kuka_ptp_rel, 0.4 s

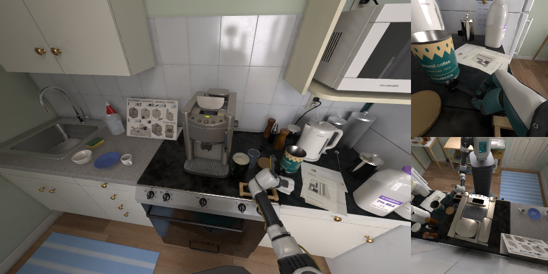R joints 10 18 81 -33 -83 130, 450 -509 924, 48 -31 -82, -49 -87 4, 3, tips 18 33 124, 16 57 125, 6 45 63, -10 43 56, -22 42 51. Torso joints 457. Base. Camera 77 -20 1574, 79 -14 -60, -18 -98 0

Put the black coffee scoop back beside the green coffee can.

PTP_REL {A1 0.29, A2 0.08, A3 -0.41, A4 0.06, A5 0.16, A6 -0.02}
GRIP(0.0)
